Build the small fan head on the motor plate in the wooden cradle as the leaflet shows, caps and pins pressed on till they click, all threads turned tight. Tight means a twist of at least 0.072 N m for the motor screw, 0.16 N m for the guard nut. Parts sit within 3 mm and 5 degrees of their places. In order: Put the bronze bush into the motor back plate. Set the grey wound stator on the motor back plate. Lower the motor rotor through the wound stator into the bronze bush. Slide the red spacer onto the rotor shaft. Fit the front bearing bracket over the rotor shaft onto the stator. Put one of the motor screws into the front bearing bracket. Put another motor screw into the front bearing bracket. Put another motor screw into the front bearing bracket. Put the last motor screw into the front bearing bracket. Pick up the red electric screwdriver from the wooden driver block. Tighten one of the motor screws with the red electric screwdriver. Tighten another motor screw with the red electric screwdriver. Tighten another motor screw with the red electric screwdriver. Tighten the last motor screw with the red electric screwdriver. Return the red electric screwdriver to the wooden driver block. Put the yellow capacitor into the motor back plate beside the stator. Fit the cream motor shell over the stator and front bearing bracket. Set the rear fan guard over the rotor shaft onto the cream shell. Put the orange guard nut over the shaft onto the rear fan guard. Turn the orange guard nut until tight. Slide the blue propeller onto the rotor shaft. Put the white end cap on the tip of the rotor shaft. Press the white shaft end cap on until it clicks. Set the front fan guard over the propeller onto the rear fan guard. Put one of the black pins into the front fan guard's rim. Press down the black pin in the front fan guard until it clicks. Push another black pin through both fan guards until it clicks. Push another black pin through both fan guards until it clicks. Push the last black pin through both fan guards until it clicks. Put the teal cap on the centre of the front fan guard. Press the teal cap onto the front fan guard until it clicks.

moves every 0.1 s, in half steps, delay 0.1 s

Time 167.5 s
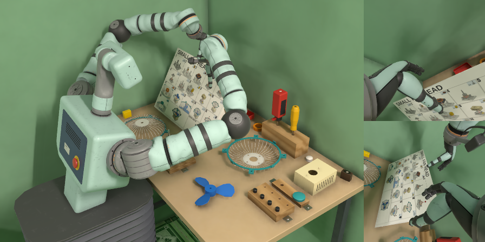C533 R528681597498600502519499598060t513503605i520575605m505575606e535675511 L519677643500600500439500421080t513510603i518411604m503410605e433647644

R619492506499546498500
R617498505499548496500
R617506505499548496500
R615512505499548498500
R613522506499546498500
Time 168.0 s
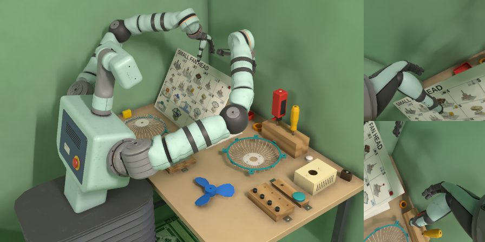C533 R559681598498600501556500583060t513503605i520575605m505575606e533673514 L519677643500600500439500421080t513510603i518411604m503410605e433647644

R611530506499542496500
R603534505499540496500
R588534505499536496500
R556532502499524496500
R525524501499512496500
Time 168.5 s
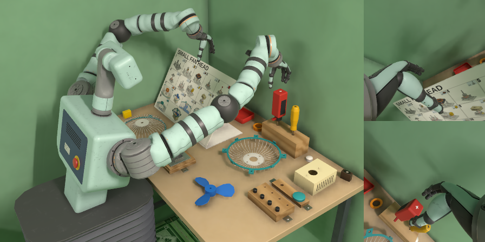C533 R587690599498600500582501557060t513503605i520575605m505575606e527672530 L519677643500600500439500421080t513510603i518411604m503410605e433647644

R506514500
R499504498
hold
hold
hold
hold
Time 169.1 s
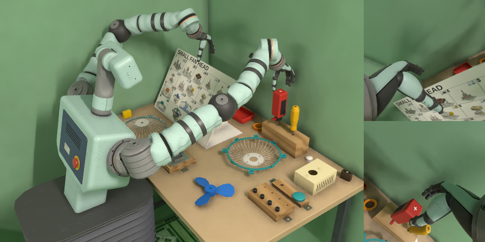C533 R589692600500600500583500555060t513503605i520575605m505575606e526673532 L519677643500600500439500421080t513510603i518411604m503410605e433647644

hold
hold
hold
R491498495
R489498495
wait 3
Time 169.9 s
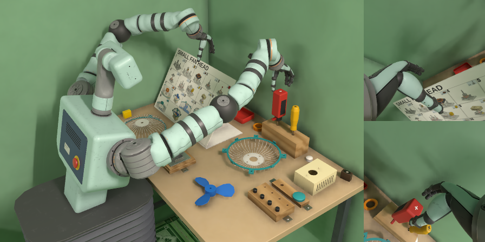C533 R588692599500600500583500555060t513503605i520575605m505575606e527674530 L519677643500600500439500421080t513510603i518411604m503410605e433647644

R495514496
R495532496500502500500
R497546495
R497550495
R495552496
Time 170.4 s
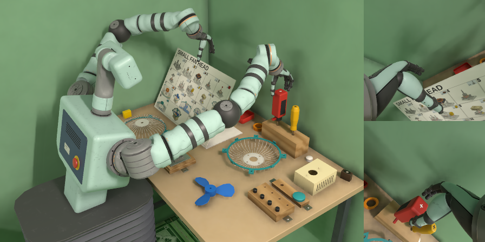C533 R588700599500600500584500554060t513503605i520575605m505575606e531680526 L519677643500600500439500421080t513510603i518411604m503410605e433647644

R495550496500502500500
R497540495
R497528497
hold
R497502497
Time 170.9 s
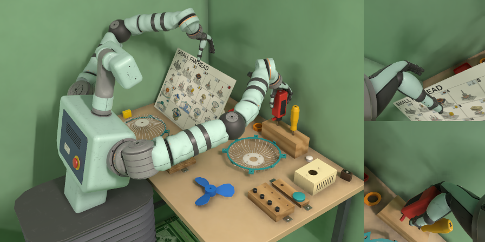C533 R588712599500600500584500554060t513503605i520575605m505575606e533686523 L519677643500600500439500421080t513510603i518411604m503410605e433647644

Rt500504500i500498500m500497499
Rt500505500i500497500m500496499
Rt500505500i500497500
Rt500505500i500496500m500497500
Rt500504500i500495500m500496500
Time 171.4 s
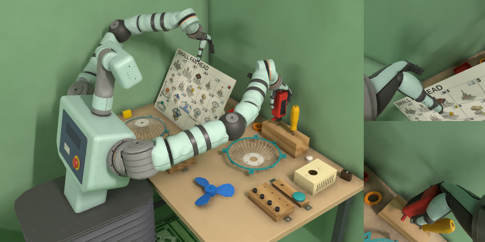C533 R588712599500600500584500554052t513507605i520573605m505572605e533686523 L519677643500600500439500421080t513510603i518411604m503410605e433647644

Rt500504500i500495500m500496500
Rt500504500i500496500m500496500
Rt500505499i500496500m500496500
Rt500505499i500496500m500496500
R496494499t500505499i500496499m500495499
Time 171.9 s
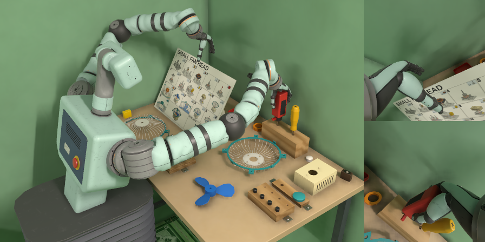C533 R588712599500600500584500554041t513513604i520567605m505567605e533686523 L519677643500600500439500421080t513510603i518411604m503410605e433647644

R496480499i500495499
R495462496t500507499i500493499m500493499
R495448496t500509499m500493499
R495442496t500511499
R495440496501500498500t501513499i499494500m500493499
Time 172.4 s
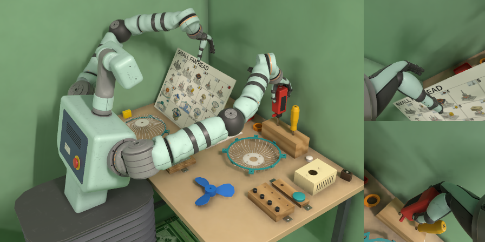C533 R588703599500600500584500554038t513513604i520564605m505564605e531681526 L519677643500600500439500421080t513510603i518411604m503410605e433647644

R495442496t501514498i499493500
R495448496t501515497i499492499m500491498
R494454498t501517496i499491498m500490497
R495470496
Rt501519496i499490498m499490497
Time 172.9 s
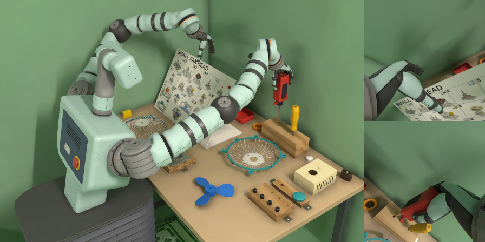C533 R588691599500600500584500554037t513514604i520563605m506563605e527674530 L519677643500600500439500421080t513510603i518411604m503410605e433647644

Rt501520496m499489497
Rt501522495i499490498
B499500500
Rt502524494i499489498m500488496 B492496500
B478490501
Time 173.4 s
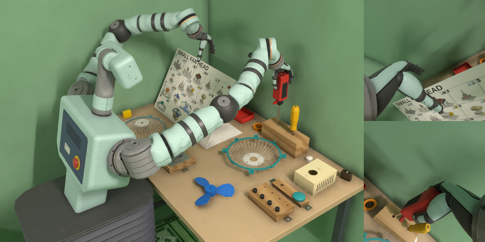C533 R588692599500600500584500554037t513514604i520563605m505563605e526673529 L519678643500600500439500421080t513510603i518411604m503410605e432647643

Rt502526494i499487498m500487496 B465485501
B457481501
Rt502528492i499486497m499486495 B455479502
R492500493 B459481502
Rt503530491i498485496m499485495 B469486501
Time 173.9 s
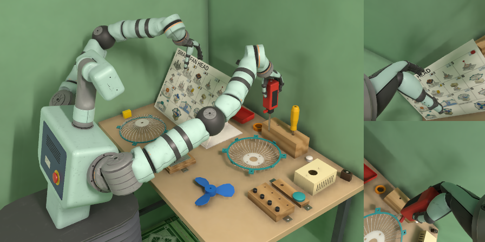C533 R573690578501600501584499554036t512514605i520563606m506563605e513673509 L503675621500600501440501420080t513510603i518411604m503410605e418647623

R504508507 B483493500
R503502509t503532490m499484494
hold
R497494503
hold
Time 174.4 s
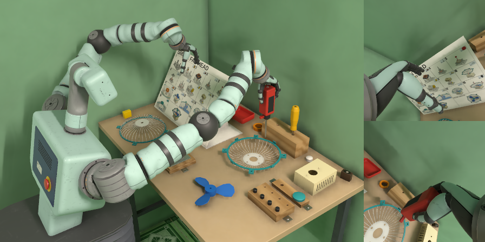C533 R572692576500600500584500554036t513514605i519563605m505563605e510674507 L503678620500600500440499420080t513510603i518411604m503410605e416647619

hold
hold
hold
hold
hold
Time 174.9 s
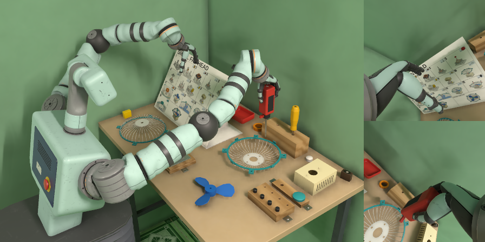C533 R571692576500600500584500554036t513514605i519563605m505563605e510674506 L502677619500600500440500420080t513510603i518411604m503410605e416647619

R491494495 L496496501
R473492494 L486494513
R452494494 L476496531
R424494496 L468496553
R401492498 L462496566
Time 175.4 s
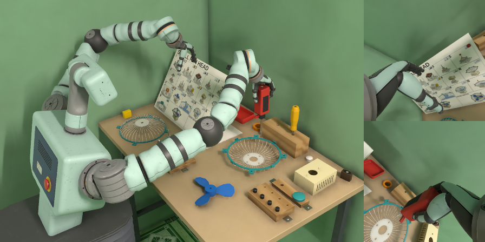C533 R562691575501600500584499554036t513514605i519563605m505563605e515676499 L498677626500600500440500420080t513510603i518411604m503410605e411648623

R388490496 L466498552
R385492495 L478498533
R383492493 L490496514
R385492495499500504500
R385490495
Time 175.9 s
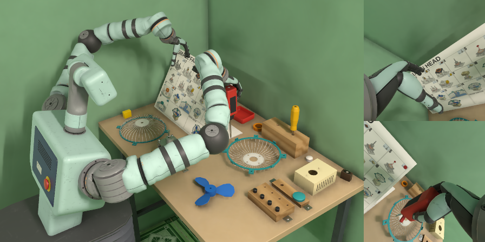C533 R531690575501600500584499554036t513514605i519563605m505563605e517674492 L493677635500600500440500420080t513510603i518411604m503410605e406650626

R384490497
R384490497
R386490498
R390490497
R401490496498500501500
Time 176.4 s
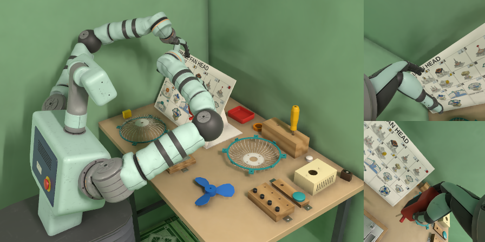C533 R504690574501600500584499554036t513514605i519563605m505563605e513665494 L493677635500600500440500420080t513510603i518411604m503410605e406649626

R428492496
R455492497
R478494498
hold
hold
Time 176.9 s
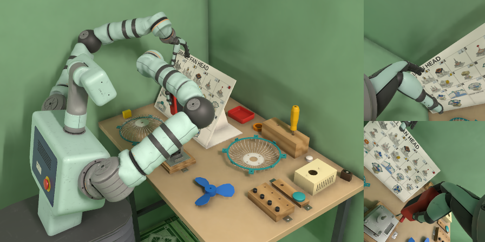C533 R490689574501600499584500554036t513514605i519563605m505563605e507656497 L493677635500600500440500420080t513510603i518411604m503410605e406650626

hold
hold
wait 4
R501494498
hold
R501494496
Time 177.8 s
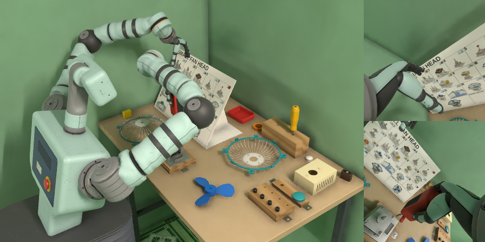C533 R490689574500600499584500554036t513514605i519563605m505563605e507657498 L493677635500600500440500420080t513510603i518411604m503410605e406650626

hold
hold
R499506498502500501500
R498518499503500503500
R501518498
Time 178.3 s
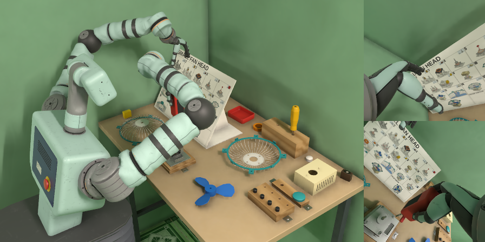C533 R490691574499600500584500554036t513514605i519563605m505563605e508658497 L493677635500600500440500420080t513510603i518411604m503410605e406650626

R499512498
R499504498
hold
hold
hold
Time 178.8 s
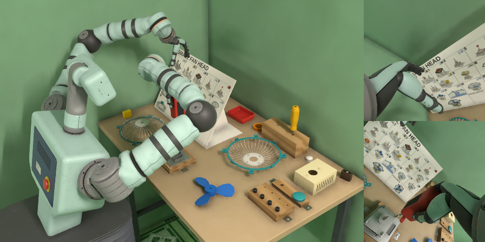C533 R490693574499600501584501554036t513514605i519563605m505563605e509659497 L493677634500600500440500420080t513510603i518411604m503410605e406650626

hold
hold
hold
hold
hold
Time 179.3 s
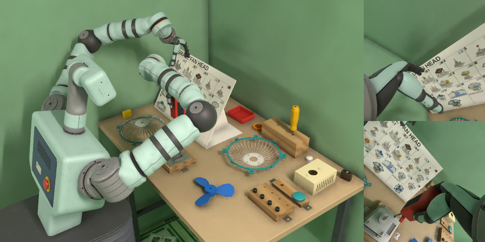C533 R490693574499600500584501554036t513514605i519563605m505563605e509659497 L493677634500600500440500420080t513510603i518411604m503410605e406650626

hold
hold
hold
hold
Rt502532490
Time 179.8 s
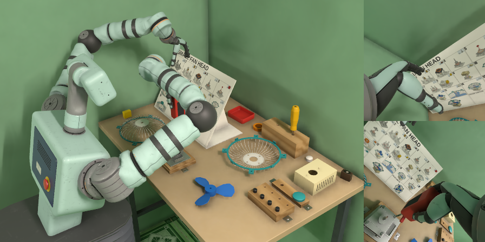C533 R490693574499600501584501554036t513514605i519563605m505563605e509659497 L493677635500600500440500420080t513510603i518411604m503410605e406650626

hold
hold
hold
hold
hold
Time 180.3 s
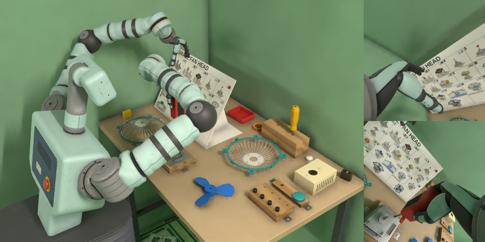C533 R490693574498600500584501554036t512514605i519562605m505563605e509659497 L493677635500600500440500420080t513510603i518411604m503410605e406650626

hold
hold
R501504498501500498500
R501508498501500496500
hold
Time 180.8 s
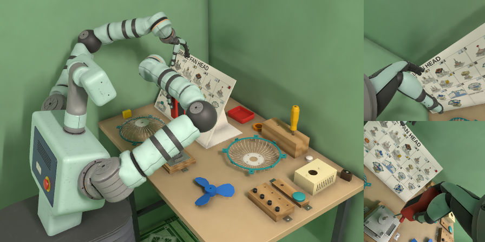C533 R491693574500600501584500554036t512514605i519562605m505563605e509659497 L493676634500600500440500420080t513510603i518411604m503410605e406650626

hold
L501498498
hold
hold
hold
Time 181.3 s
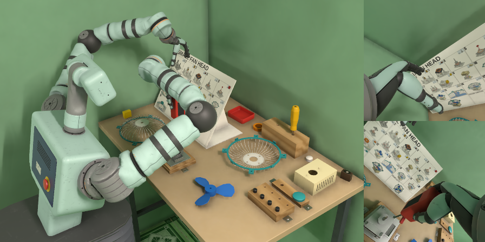C533 R491693574500600501584500554036t511514605i519562605m505563605e509660497 L493677634500600500440500420080t513510603i518411604m503410605e406650626

hold
hold
hold
hold
Rt505532490
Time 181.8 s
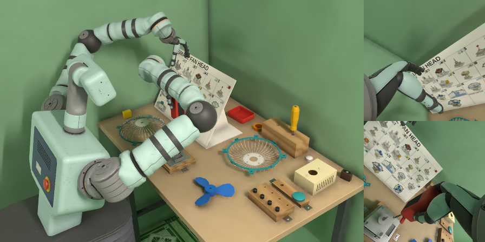C533 R491693574500600501584500554036t511514605i519562605m505563605e509660497 L493677634500600500440500420080t513510603i518411604m503410605e406650626

hold
hold
hold
hold
hold
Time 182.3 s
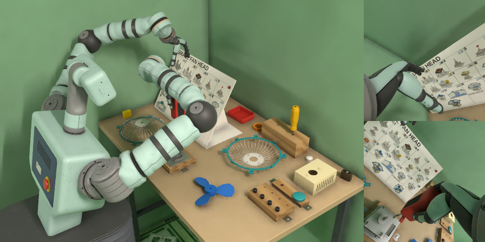C533 R491693574500600501584500554036t512514605i519562605m505563605e509660497 L493677634500600500440500420080t513510603i518411604m503410605e406650626

hold
hold
hold
hold
hold
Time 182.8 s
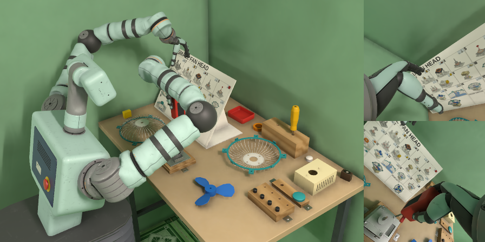C533 R491693574500600501584499554036t513514605i519563605m505562605e509660497 L493677634500600500440500420080t513510603i518411604m503410605e406650626

hold
hold
hold
hold
hold
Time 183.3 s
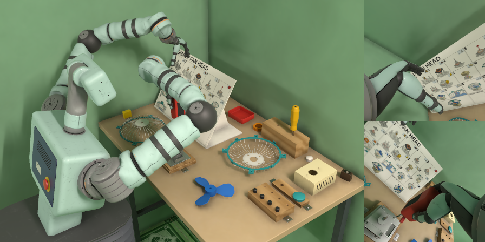C533 R491693574500600501584500554036t513514605i519563605m505562605e509660497 L493677634500600500440500420080t513510603i518411604m503410605e406650626

hold
hold
Rt502532490
R501506498
hold
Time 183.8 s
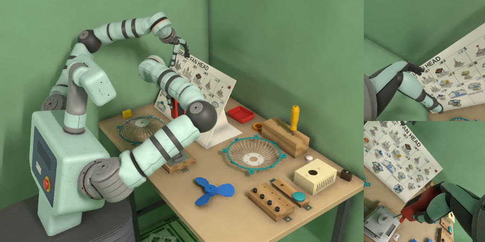C533 R491694574500600501584500554036t513514605i519563605m505562605e509660497 L493677634500600500440500420080t513510603i518411604m503410605e406650626

R501508496
hold
hold
hold
hold
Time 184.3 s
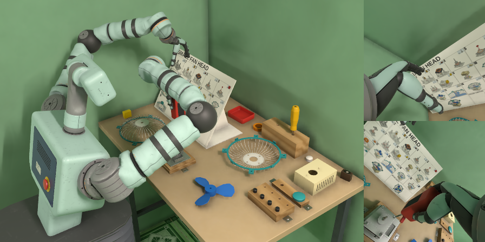C533 R491694574500600501584499554036t512514605i519562605m505563605e509660497 L493677634500600500440500420080t513510603i518411604m503410605e406650626

hold
hold
hold
hold
hold
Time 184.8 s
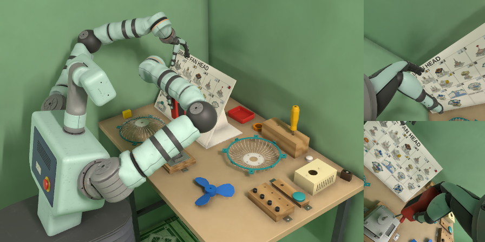C533 R491694574500600501584499554036t512514605i519562605m505563605e509660497 L493677634500600500440500420080t513510603i518411604m503410605e406650626

R499508498
hold
hold
hold
hold
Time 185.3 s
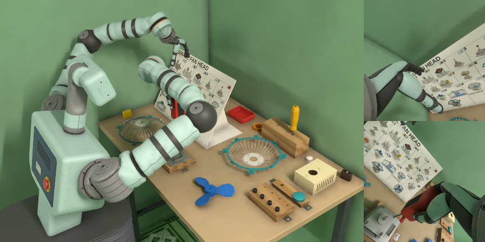C533 R491694574500600501584499554036t512514605i519562605m505563605e509660497 L493676634500600500440500420080t513510603i518411604m503410605e406650626

hold
hold
hold
hold
hold
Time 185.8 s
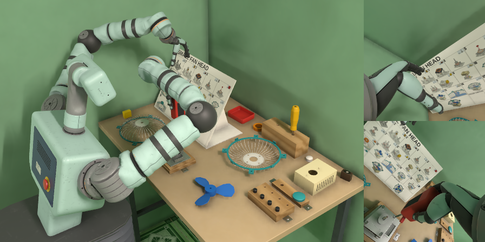C533 R491694574500600501584499554036t512514605i519562605m505563605e509660497 L493676634500600500440500420080t513510603i518411604m503410605e406650626

hold
hold
R501510498
hold
R501508498
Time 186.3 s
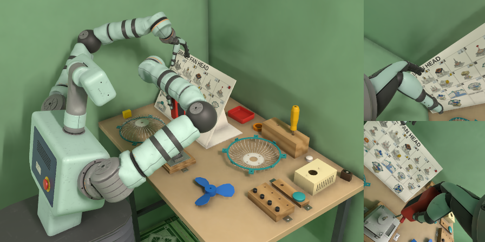C533 R491694574500600501584499554036t512514605i519562605m505563605e509660497 L493676634500600500440500420080t513510603i518411604m503410605e406650626

hold
hold
hold
hold
hold
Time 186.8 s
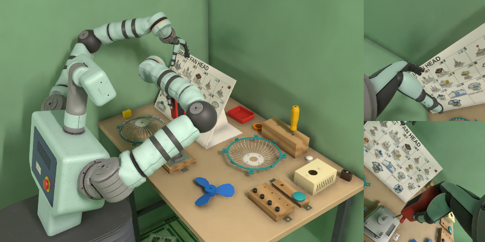C533 R491694574500600501584499554036t512514605i519562605m505563605e509660497 L493676634500600500440500420080t513510603i518411604m503410605e406650626

hold
hold
hold
hold
hold
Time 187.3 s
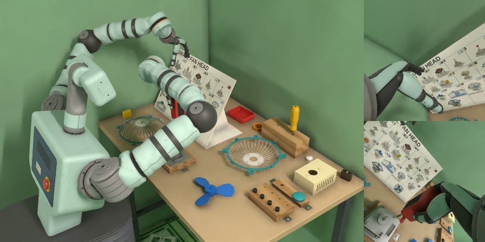C533 R491694574500600501584499554036t512514605i519562605m505563605e509660497 L493676634500600500440500420080t513510603i518411604m503410605e406650626

hold
hold
hold
hold
hold
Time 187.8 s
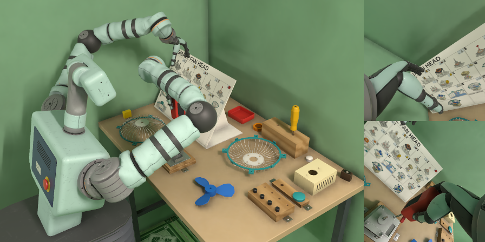C533 R491694574500600501584499554036t512514605i519562605m505563605e509660497 L493676634500600500440500420080t513510603i518411604m503410605e406650626

hold
hold
hold
hold
hold
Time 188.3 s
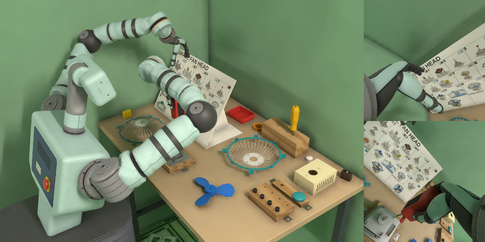C533 R491694574500600501584499554036t512514605i519562605m505563605e509660497 L493676634500600500440500420080t513510603i518411604m503410605e406650626

hold
hold
hold
hold
hold
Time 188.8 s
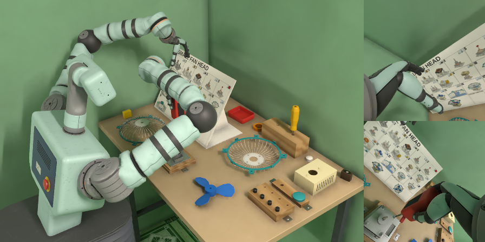C533 R491694574500600501584499554036t512514605i519562605m505563605e509660497 L493676634500600500440500420080t513510603i518411604m503410605e406650626

R501504498
R501500498
R501498498
R499498498500498500500
R499498498500488500500
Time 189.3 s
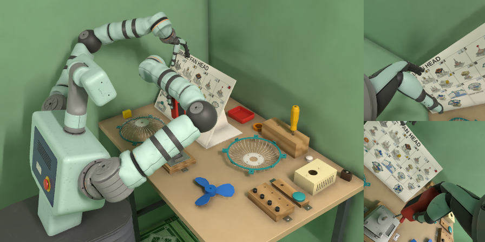C533 R491693574500600501584500555036t512514605i519562605m505563605e509660497 L493677635500600500440500420080t513510603i518411604m503410605e406650626

R499496498501478498500
R501496498501472498500
R499496498500470500500
R499496498500468500500
R499496498500470500500
